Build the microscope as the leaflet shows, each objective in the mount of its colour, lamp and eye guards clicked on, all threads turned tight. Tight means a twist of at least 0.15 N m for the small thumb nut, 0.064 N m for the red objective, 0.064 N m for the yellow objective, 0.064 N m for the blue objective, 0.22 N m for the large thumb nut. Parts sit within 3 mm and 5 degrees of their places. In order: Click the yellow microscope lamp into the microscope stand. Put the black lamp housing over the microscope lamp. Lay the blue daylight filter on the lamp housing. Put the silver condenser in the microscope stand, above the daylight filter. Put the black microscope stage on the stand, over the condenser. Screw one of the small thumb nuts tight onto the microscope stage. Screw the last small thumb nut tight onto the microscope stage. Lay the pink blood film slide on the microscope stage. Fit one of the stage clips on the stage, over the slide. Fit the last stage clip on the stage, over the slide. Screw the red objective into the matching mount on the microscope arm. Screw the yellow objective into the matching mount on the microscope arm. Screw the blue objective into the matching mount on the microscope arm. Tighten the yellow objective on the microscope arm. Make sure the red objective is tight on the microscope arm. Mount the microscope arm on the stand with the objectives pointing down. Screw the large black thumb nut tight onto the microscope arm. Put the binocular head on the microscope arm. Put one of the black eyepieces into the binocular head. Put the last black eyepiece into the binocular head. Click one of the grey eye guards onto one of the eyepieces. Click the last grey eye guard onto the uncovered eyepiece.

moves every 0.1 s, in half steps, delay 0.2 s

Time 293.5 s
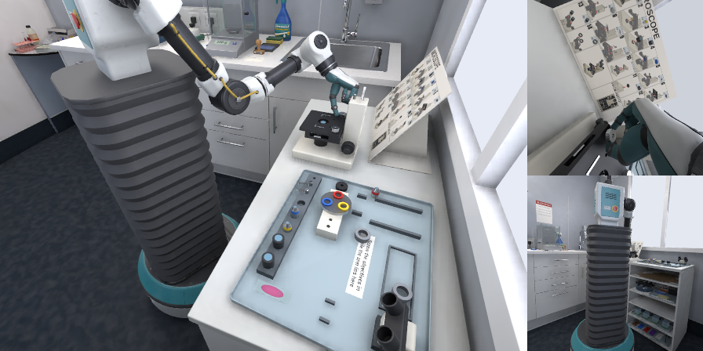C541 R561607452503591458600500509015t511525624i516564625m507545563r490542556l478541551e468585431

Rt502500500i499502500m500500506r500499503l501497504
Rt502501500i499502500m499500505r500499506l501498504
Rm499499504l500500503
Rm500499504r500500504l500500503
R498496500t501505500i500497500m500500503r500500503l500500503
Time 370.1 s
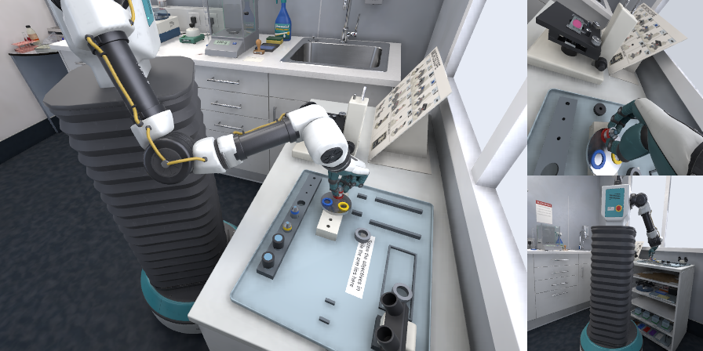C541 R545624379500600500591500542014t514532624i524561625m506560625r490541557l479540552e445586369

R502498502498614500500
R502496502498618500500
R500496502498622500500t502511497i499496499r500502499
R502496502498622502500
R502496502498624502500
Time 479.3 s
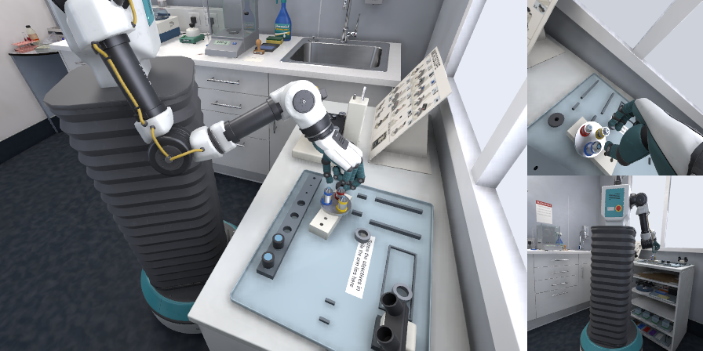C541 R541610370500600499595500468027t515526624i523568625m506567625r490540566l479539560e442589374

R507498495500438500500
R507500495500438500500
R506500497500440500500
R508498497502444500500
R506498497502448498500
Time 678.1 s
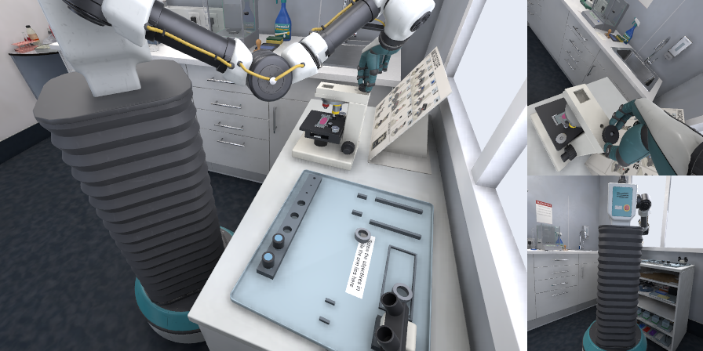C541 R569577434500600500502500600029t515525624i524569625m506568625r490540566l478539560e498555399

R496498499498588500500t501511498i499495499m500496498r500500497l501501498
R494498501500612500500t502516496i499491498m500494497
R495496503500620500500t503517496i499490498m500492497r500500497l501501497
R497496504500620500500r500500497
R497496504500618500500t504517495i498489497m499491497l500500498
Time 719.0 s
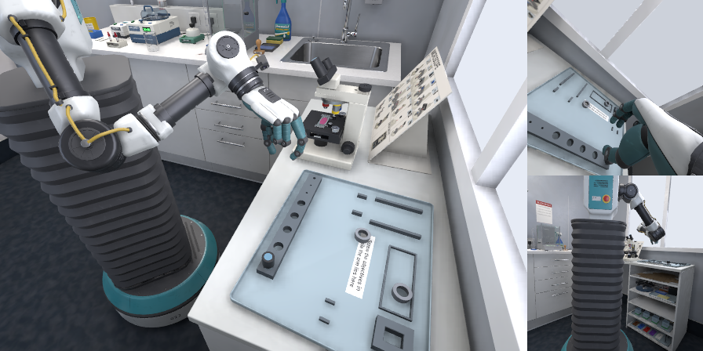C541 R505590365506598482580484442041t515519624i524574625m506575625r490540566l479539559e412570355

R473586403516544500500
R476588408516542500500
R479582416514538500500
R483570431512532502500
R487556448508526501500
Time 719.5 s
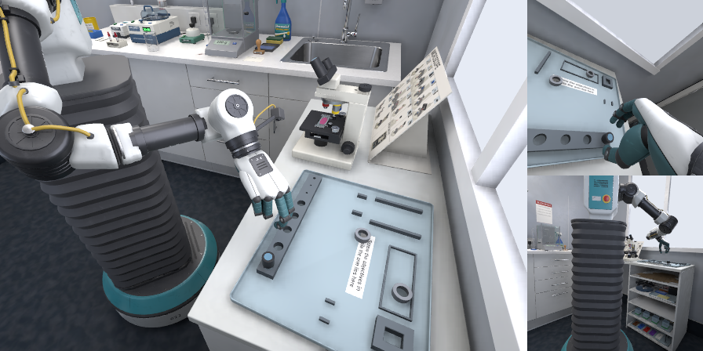C541 R499612341501600495553495415041t515519624i524574625m506575625r490540566l479539559e406559342

R491538464506518501500
R493524479504510501500
R495510489
R498502498500502500500
hold
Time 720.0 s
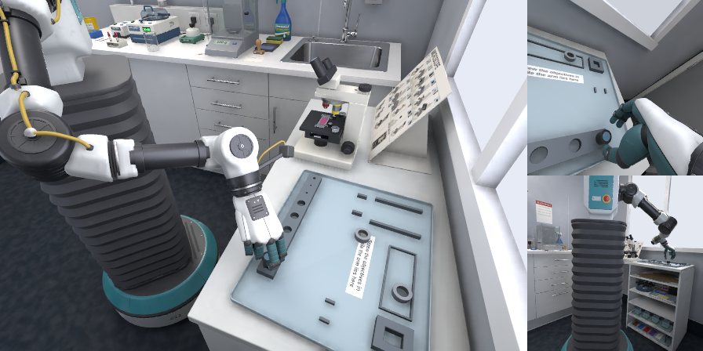C541 R496622332499600501540501409041t515519624i524574625m506575625r490540566l479539559e406560343

hold
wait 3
R502496502
hold
R502498502
hold
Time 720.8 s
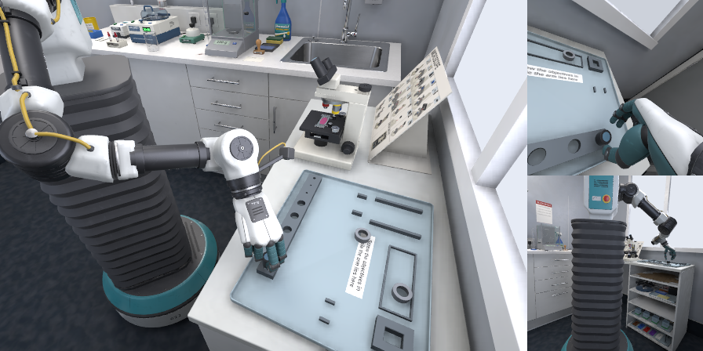C541 R497622332499600500540501408041t515519624i524574625m506575625r490540566l479539559e406561344

hold
hold
R497512504498500498500
R497526506
R497532506
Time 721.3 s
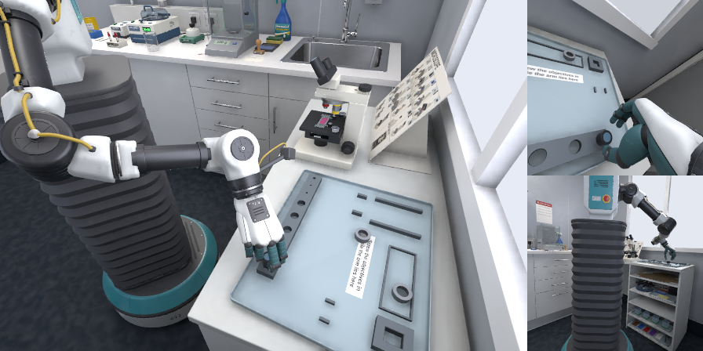C541 R497624332500600500540500408041t515519624i524574625m506575625r490540566l479539559e406562345

R499524504
hold
R500502502
hold
hold
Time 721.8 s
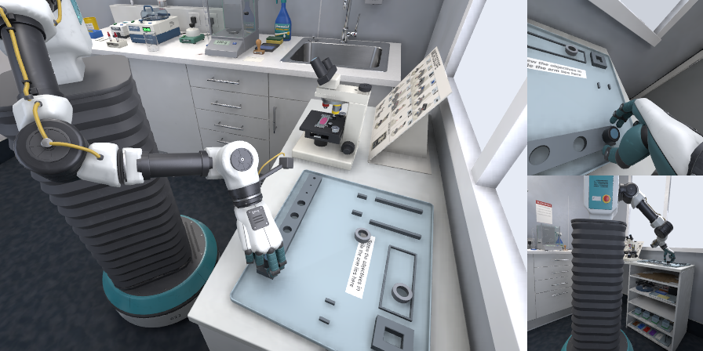C541 R497629332500600500540500408041t515519624i524574625m506575625r490540566l479539559e406567349

hold
Rt500505500i500495500m501495500
hold
Ri500495500m500495500
Rt500504500i500495500m500495500
Ri500495500m500495500
Rt499504500i500495500m500495500
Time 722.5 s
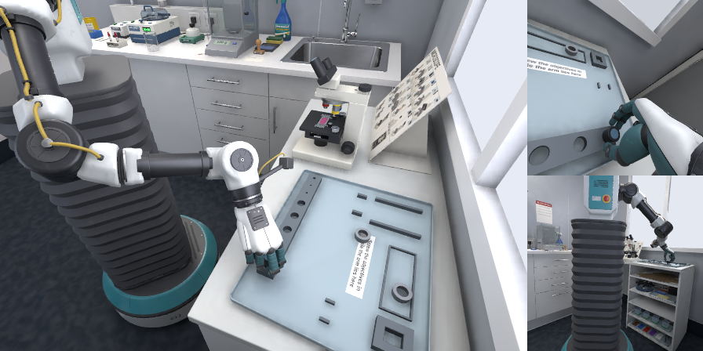C541 R497629332500600500540500408029t516524624i524568625m506569625r490540566l479539559e406567349

Rt499504500i500495500m500495500
Rt500499500i500499500m500498500
Rt501505499i499498499m500498499r500500499
Rt501511497i499496498m500496498r500500497l500500498
Rt502516496i499494498m500494497l501500497
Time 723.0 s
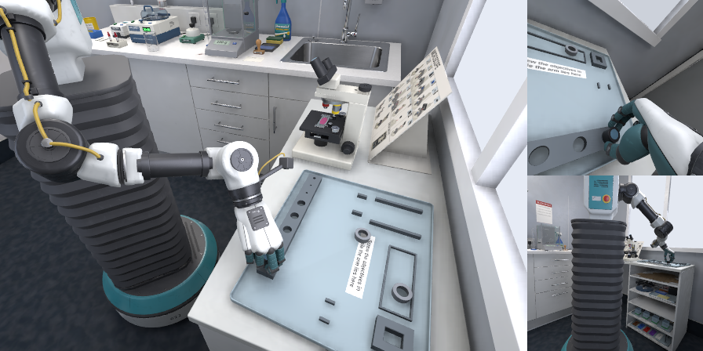C541 R497629332500600500540500408024t515526625i524564625m506564626r490540566l479539559e406567349

Rr500500497
R498492502t501514496i499493498r500500497l501501497
R498482502m499493498
R500466502r500500497l500500498
R499448504r500501497l500500498
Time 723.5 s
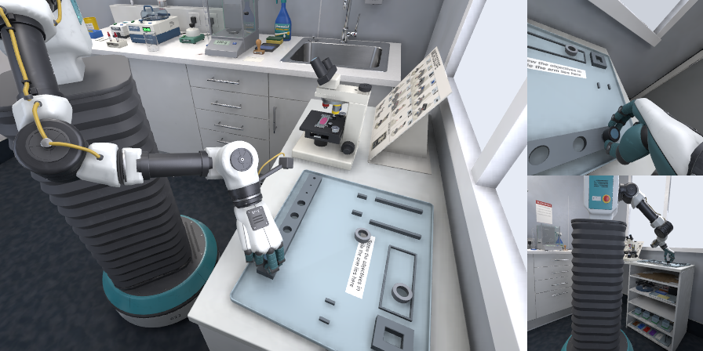C541 R496628332500600500540500408021t516528624i524564625m507564625r490540561l479540555e405566348

R505434521496492501500
R514430548490480503500r500501497l500501498
R524428576484466502500
R531426597481458504500
R532424603479454503500t500513497m500493497r500501499l500501499
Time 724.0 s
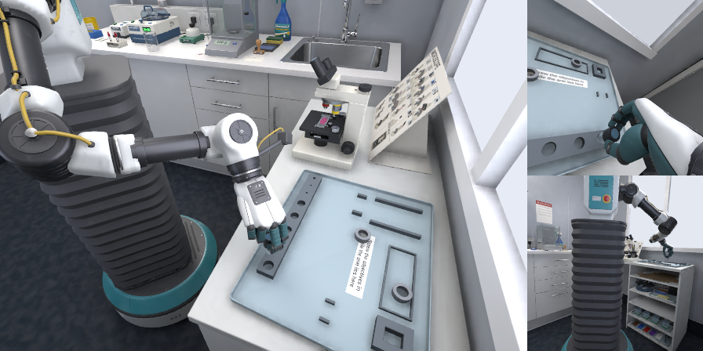C541 R499613340500600493552494415021t516528624i524564625m506564625r490541557l478541552e407562345

R534424606477454503500
R531426601477456503500
R530432595479458503500r500501499
R523442582484462502500
R519452567486468502500
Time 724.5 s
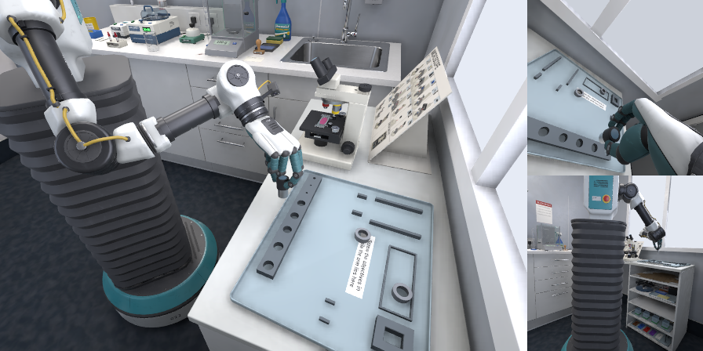C541 R507595365503597475580483443021t515528624i524563625m506564625r490542556l478542551e414576365

R513462550490476503500
R510472534494484501500
R505482521496490499500
hold
hold
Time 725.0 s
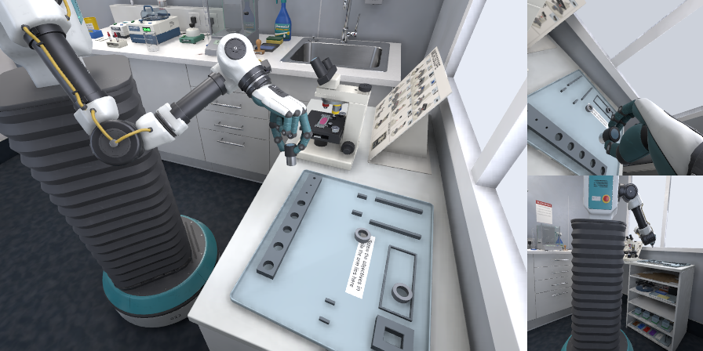C541 R511586376508594468590480461021t515528624i524563625m506564625r490543556l478542551e418580377

R498496502
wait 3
R498498502
R496498501
hold
hold
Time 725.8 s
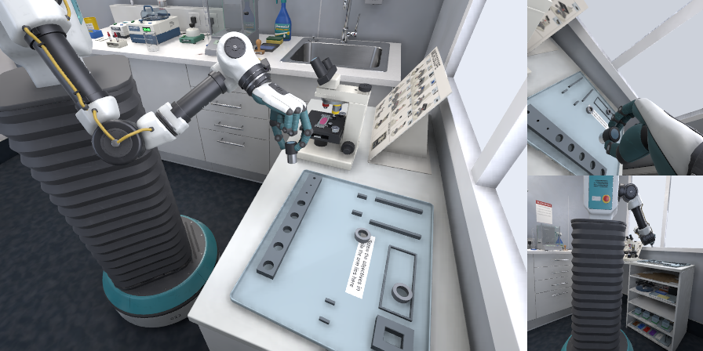C541 R511586377508594468590479462021t515528624i524563625m506564625r490543556l478542551e418581377

hold
B499498503
B498494510
B496487521
B494479533
B492472543
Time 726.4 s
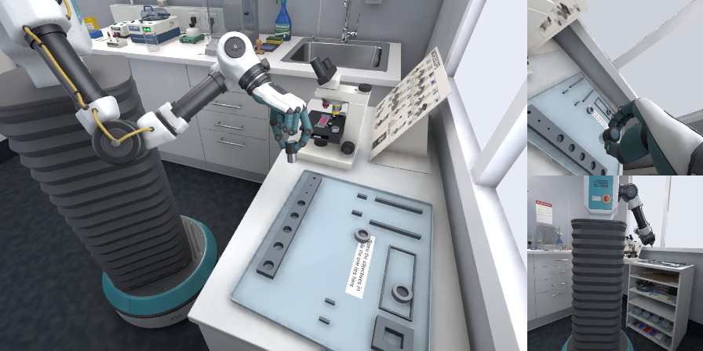C541 R512586378509594468591479463021t515528624i524563625m506564625r490543556l478542551e420581375

B491467550
B491464556
B491461560
B490460563
B490460563
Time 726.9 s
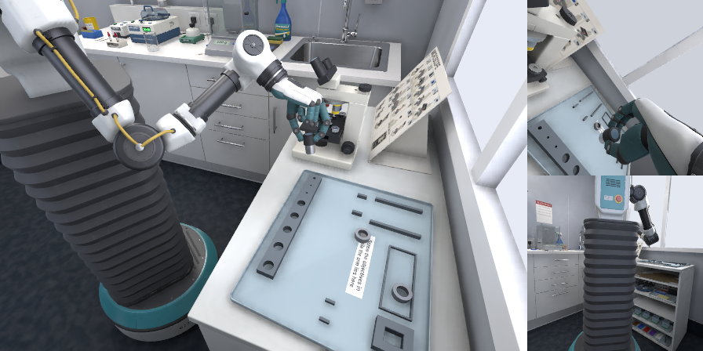C541 R526586388514594470596479480021t515528624i524563625m506564625r490543556l478542551e436580369

B490461562
B490464557
B491467551
B493473542
B495479533
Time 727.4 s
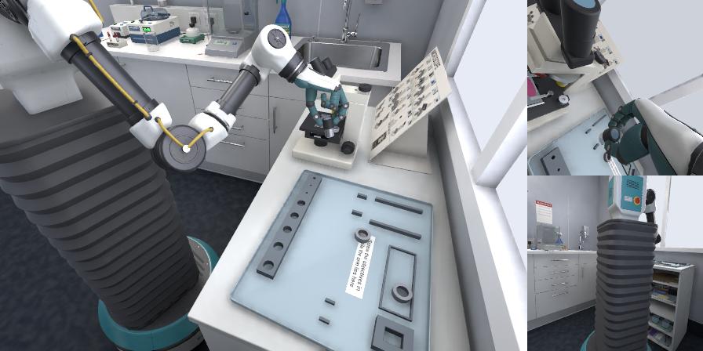C541 R539586406520594474598479502021t515528624i524563625m506564625r490543556l478542551e455581368

B496486522
B498494510
hold
hold
hold
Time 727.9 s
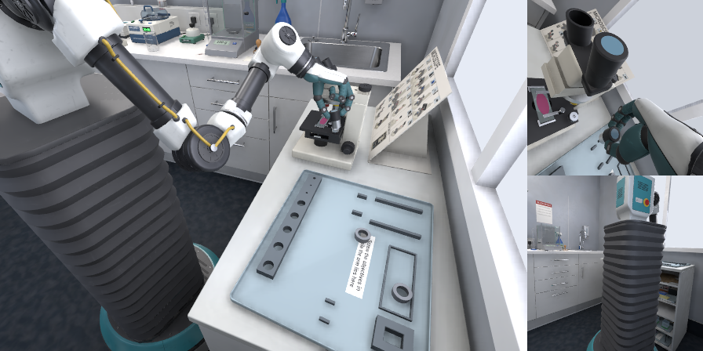C541 R543586414523594476597479511021t515528624i524563625m506564625r490543556l478542551e461581368

hold
hold
hold
hold
hold
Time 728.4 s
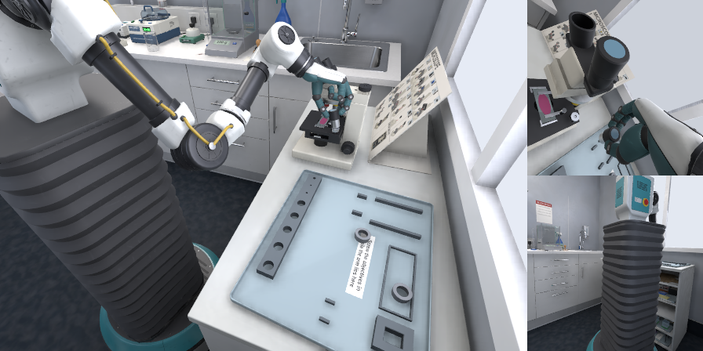C541 R543587414523594476597480511021t515528624i524563625m506564625r490543556l478542551e462581368

R494472511496492497500
R493446521492484497500
R489412539488472496500
R485392552483462494500
R481382568479452491500
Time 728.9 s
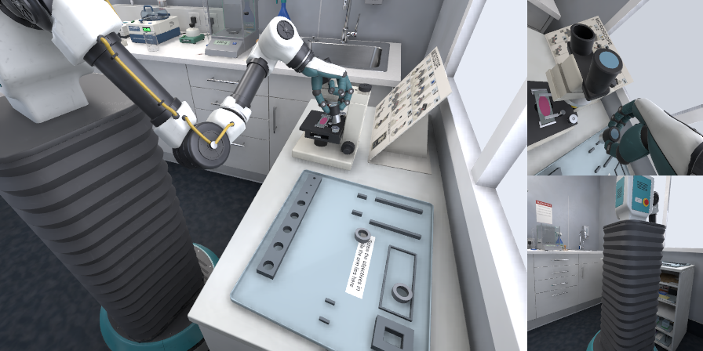C541 R543580416526593474596479519021t515528624i524563625m506564625r490543556l478542551e464580372

R477390578475448491500
R477412580475446491500
R477434582475444491500
R476458588479452491500
R475476594485466494500
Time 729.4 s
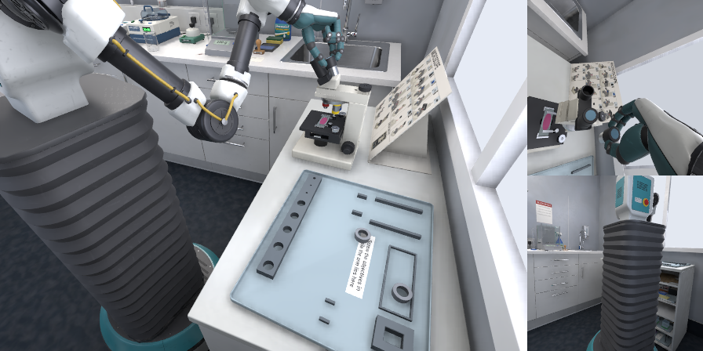C541 R539554434544585472577480561021t515528624i524563625m506564625r490543556l478542551e465576397

R475498597490480497500
R478514588
R490524557
R501526524
R503518505
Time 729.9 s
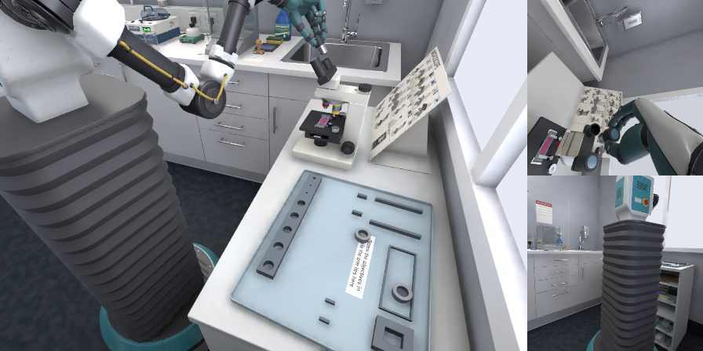C541 R534553458553581474561485578021t515528624i524563625m506564625r490543556l478542551e454573417

hold
hold
R496496501
hold
R498496500500500498500
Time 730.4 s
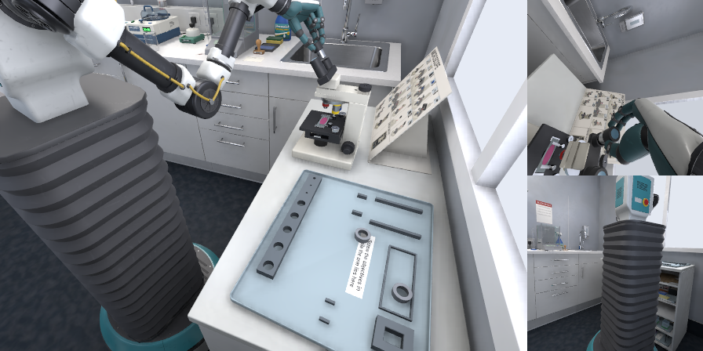C541 R535556459553581474561485578021t515528624i524563625m506564625r490543556l478542551e453574416

R500498498
R503504494498500498500
R507510493
R509514493
R509516493
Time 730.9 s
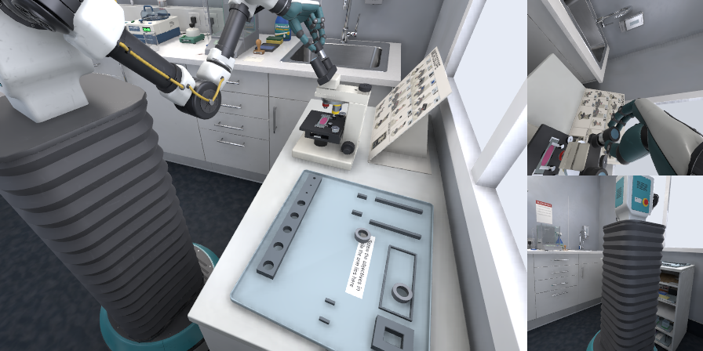C541 R536557459554580474561485578021t515528624i524563625m506564625r490543556l478542551e454575415

R509514493
R509514495
R505510497
hold
hold
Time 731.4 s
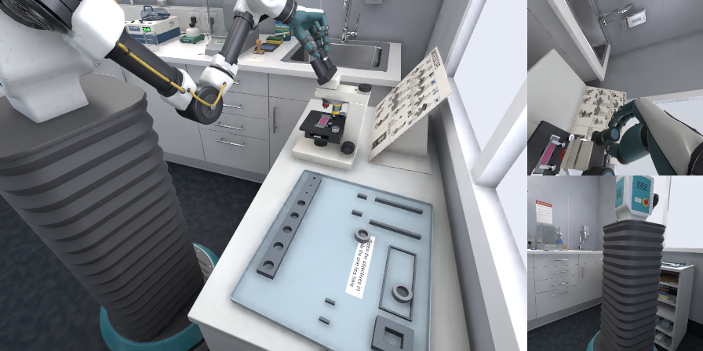C541 R539562457554580474561485578021t515528624i524563625m506564625r490543556l478542551e455576411

hold
Rt500507498i499497499m500496498
R498496500500502498500t500501500i500499500m500499500
Rt500498500i500502500m500502500
R494494499500500500500t500496500i500504500m500504500
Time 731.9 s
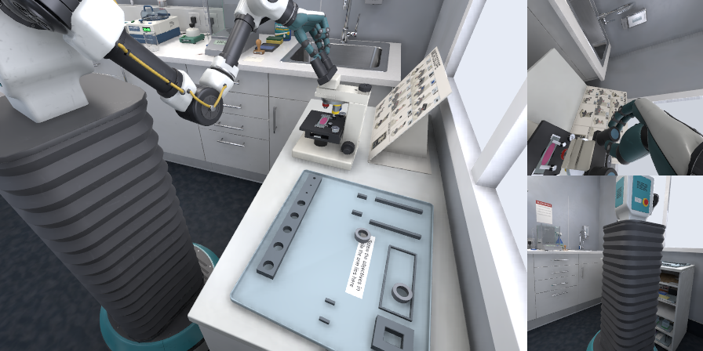C541 R539562457554580474561484578022t515527624i524564625m506564625r490543556l478542551e455576411

R483478504t500490500i500511500m500511500r500499502l500499501
R477462509t500489500i500513500m500513500r500497503l500500503
R485454504504502501500t500492500m500509500r500498506l500499503
R504458488508506503500t500497500r500499504l501497504
R540476459511512506500r500500503l501498505
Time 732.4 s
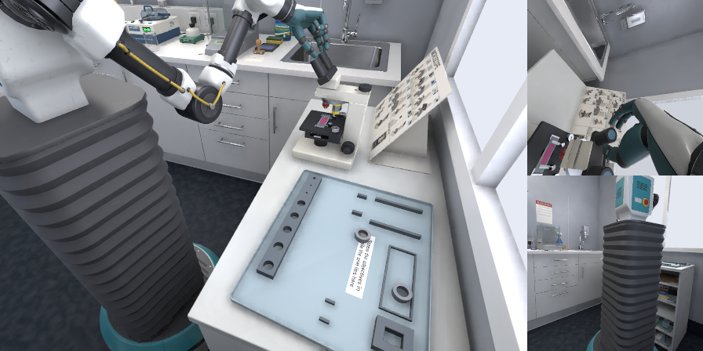C541 R537558458554580474561484577045t515517624i524576625m506577625r490540558l478541553e454575415

R571500435517518510500r500500502
R585524413518526515500r500500502
R580538404516532518500r500500502l500500502
R566548402514538518500r500500502
R556556401514540518500r500500502
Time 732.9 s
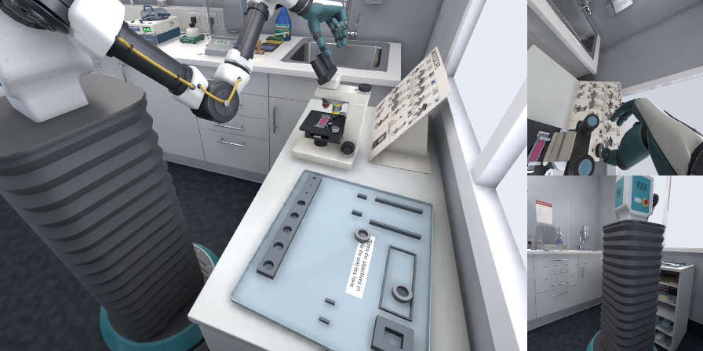C541 R551558444543587476574481565048t515515624i524579625m506578625r490540563l479539558e471571397

R546562401512542518500
R542564397510544517500
R537568394508546515500
R531568391506546513500
R525568392505544509500
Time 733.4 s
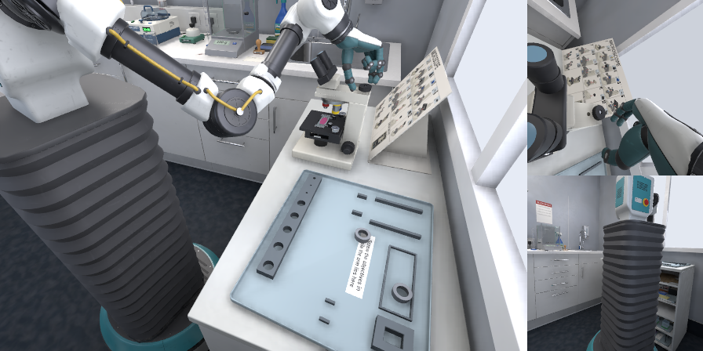C541 R564574418518595475594490532048t515515624i524579625m506578625r490540566l478539560e478567375

R521566392505544507500
R515566391503544506500
R511564388503544505500
R507562388502544502500
R504562383502544500500
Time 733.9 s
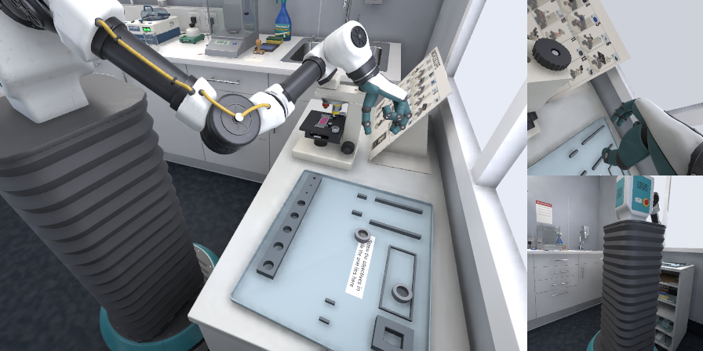C541 R570593390500597476600498492048t515515624i524579625m506578625r490540566l478539560e479563358

R498560381502542498500
R496558382503540496500
R492556380503540496500
R488554379503538494500
R486550379503536492500
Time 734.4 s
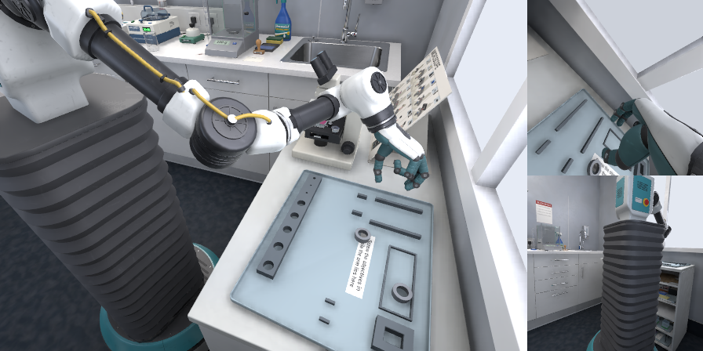C541 R570610360492598480590498456048t515515624i524579625m506578625r490540566l478539560e477559345

R484548381505534491500
R482546382509532491500
R479540388512530489500
R481534403514526488500
R484526423515520490500
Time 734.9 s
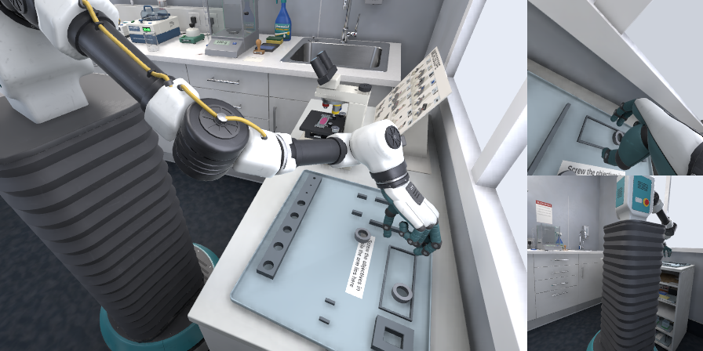C541 R567623330493599488572497431048t515515624i524579625m506578625r490540566l478539560e474554333

R487518446513512492500
R490510466509508493500
R494502485
R496496497
R495494503500500500500
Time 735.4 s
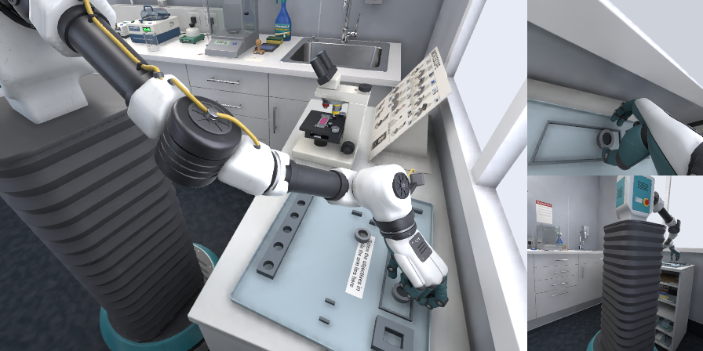C541 R565630314500600500562500422048t515515624i524579625m506578625r490540566l478539560e472551328

hold
hold
R495508503
R495520505
R495526505
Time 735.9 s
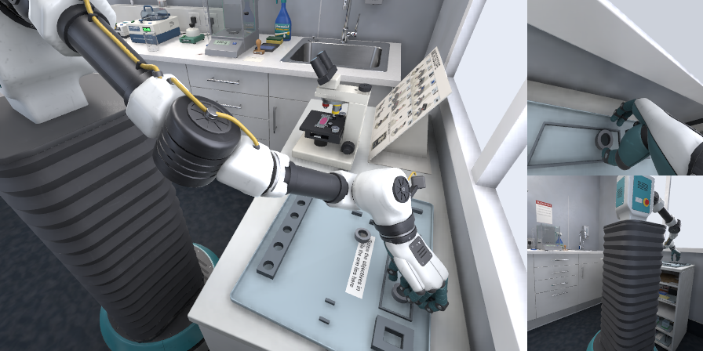C541 R565630314500600500562500421048t515515624i524579625m506578625r490540566l478539560e472551329

R497518506
R495510503
hold
hold
hold
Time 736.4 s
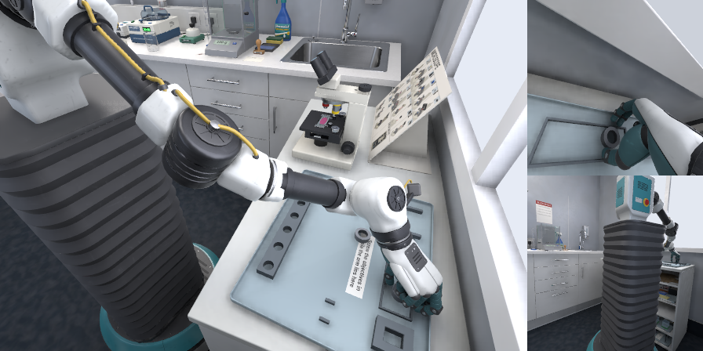C541 R565636314500600500562500421048t515515624i524579625m506578625r490540566l478539560e472557334

hold
hold
R495492503
hold
hold
R496494501
